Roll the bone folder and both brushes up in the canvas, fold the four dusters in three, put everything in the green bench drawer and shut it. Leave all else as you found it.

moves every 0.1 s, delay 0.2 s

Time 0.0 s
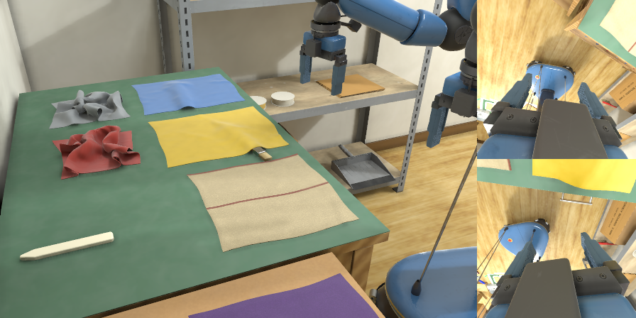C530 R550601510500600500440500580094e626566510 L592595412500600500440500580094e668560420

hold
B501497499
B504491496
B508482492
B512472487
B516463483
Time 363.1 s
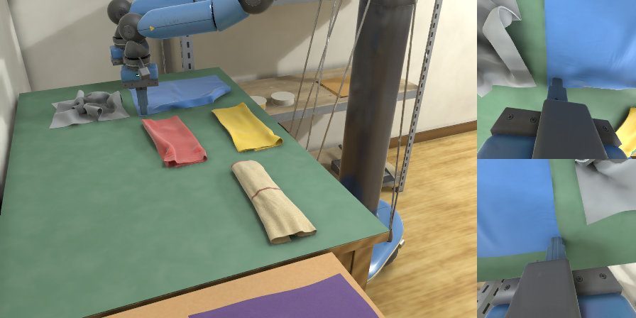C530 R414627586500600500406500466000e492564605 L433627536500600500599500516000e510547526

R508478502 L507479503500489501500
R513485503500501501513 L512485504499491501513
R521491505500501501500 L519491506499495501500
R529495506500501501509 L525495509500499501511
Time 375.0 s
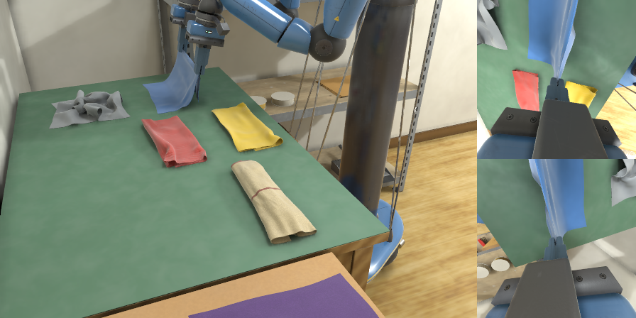C530 R456601595477597492408476470003e538581617 L472601544478597493592524530003e555577525

R502505501 L502504500
R504511502501500500500 L504510501
R506513503501500499500 L506512501500499499500
R507511503 L507510501
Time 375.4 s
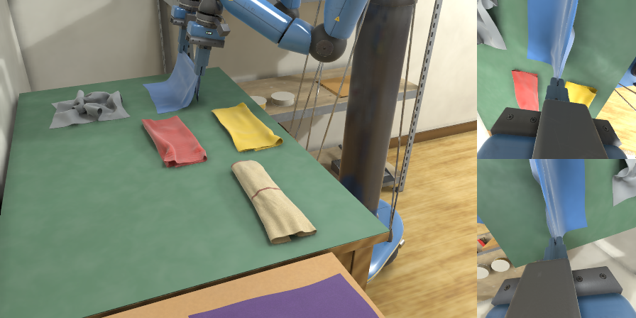C530 R456603595477597492408476470003e539581617 L473603544478597493592524530003e555577525

R507510504 L508509502
R507509504 L509509502
R509509504501500499500 L509508502500500499500
R511508504 L510507503
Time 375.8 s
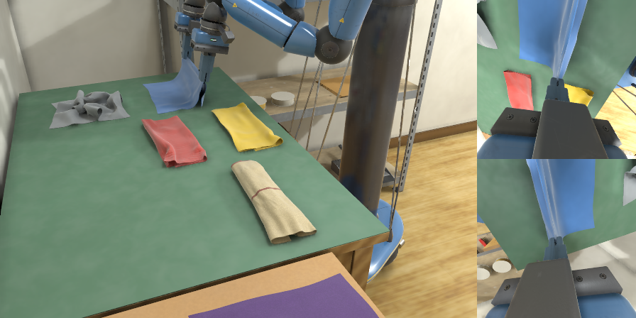C530 R459607596478597493407477470003e543581618 L475607545479597493592523531003e559578524

R511508505 L512508503
R511507505 L512508503
R512507504 L512507503500500499500
R511507504501500499500 L512508503
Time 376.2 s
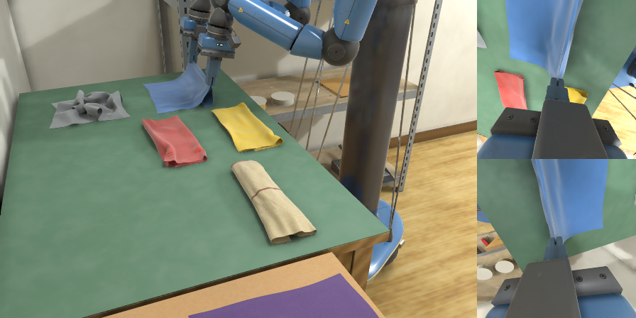C530 R464611597479598493407478470003e548581620 L480611546479598493593522531003e563579524

R510508505 L511508504
R510508505 L510508503
R511508504 L510508503500500499500
R510508504 L511508503
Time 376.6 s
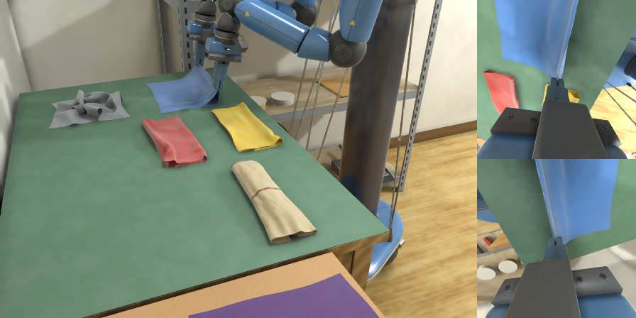C530 R468615599480598494407479469003e554580621 L485615548480598493593521531003e567580523

R510508504500500499500 L511508503
R510508504 L510508503
R510509504501500499500 L510508503500500499500
R510509504 L511509503
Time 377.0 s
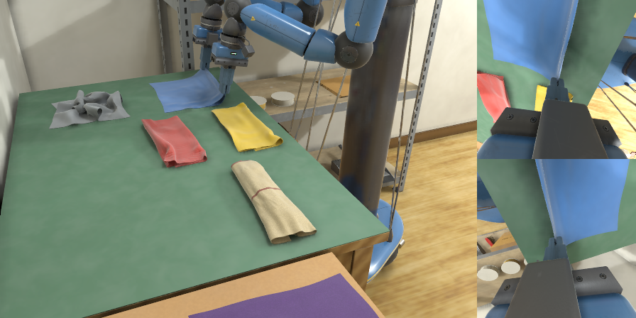C530 R473618600481598494407480469003e559579622 L489618549481598494593520531003e571580521

R510508504 L510508503
R511508504 L510508503500500499500
R511508504501500499500 L511508504
R510507504 L510508504
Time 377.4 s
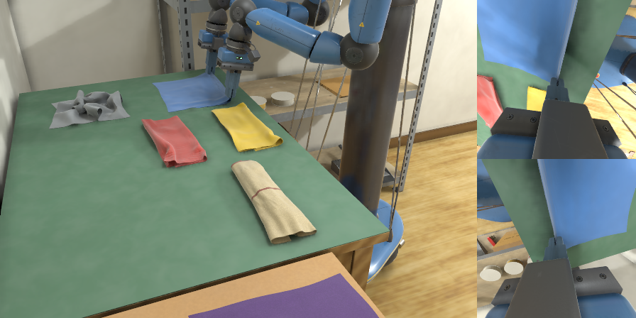C530 R477622601482598494407481469003e564578623 L493622550482598494593519531003e574581520

R506504502 L506504502
R502501501 L502501500
hold
hold
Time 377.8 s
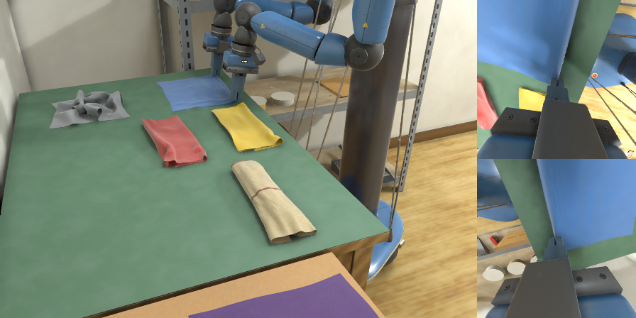C530 R481625603483598495407482469003e568577624 L497624552483598494593518531003e577581519

R501500501501501497507 L501500500502500497510
R502501501502501494515 L502501501503500494516
R502501501502500492500 L503501501502500493500
R502501501502500492512 L503501501502500493517
R505501502502500493500 L505501502503500493500
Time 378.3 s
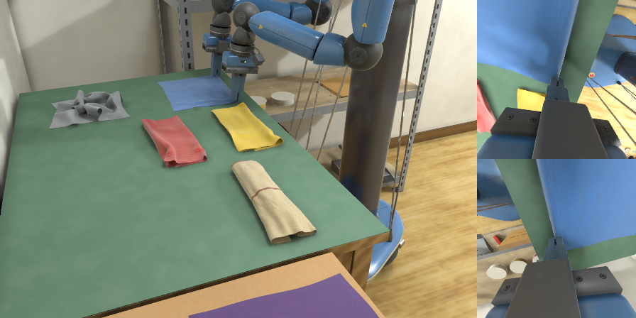C530 R481625603487599496406487469008e566578624 L497625552487599496594513531003e575581519

R509500503502500494500 L509501503503500493500
R511500504502500495500 L511500503502500495500
R510500503501500496500 L510499503501500497500
R510500503 L510499503500500498500
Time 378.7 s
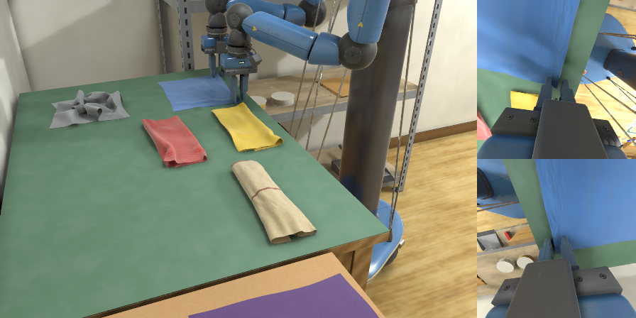C530 R483625604497600499405497469020e562579623 L499625552497600499595503531020e573580520

R509498503500500499503 L509499503500500498503
R505492502500500501500 L504492502500500501500
R500486500499500504505 L500486500499500504505
R498486498499500504500 L498486499498500504500
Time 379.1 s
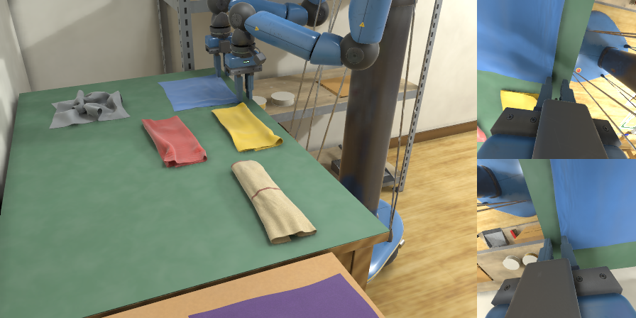C530 R487625605502600500405502469020e564578623 L504625554501600500595499531020e574581520

R496489498499500503500 L496489500499500503500
R489492496499500502500 L488492500
R482495493500500500504 L480495500500500500505
R475497490 L471497500
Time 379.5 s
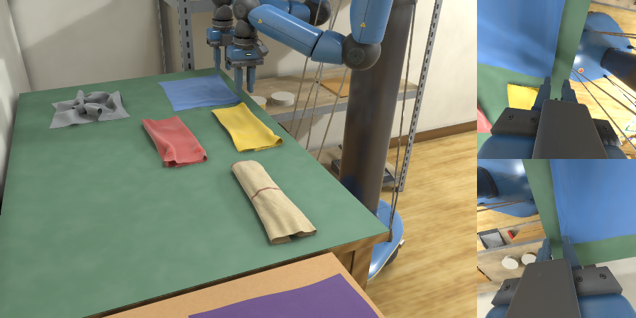C530 R487620605496600499405496469025e565578623 L503619554496600499595504531025e575581520

R469498489500500500503 L465498499
R467498488 L464498498
R468498488500500499500 L465498497500500500504
R473499489 L471499497500500499500
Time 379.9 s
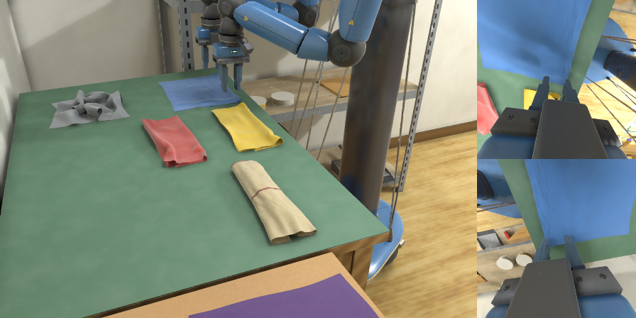C530 R477618601496600499405496469032e554580621 L492618554497600499595504531030e565579524

R478502491500500499500 L477502495501500499500
R483507494501500498500 L482507495501500498500
R487510496501500497500 L486510495501500498500
R492507497 L493507497
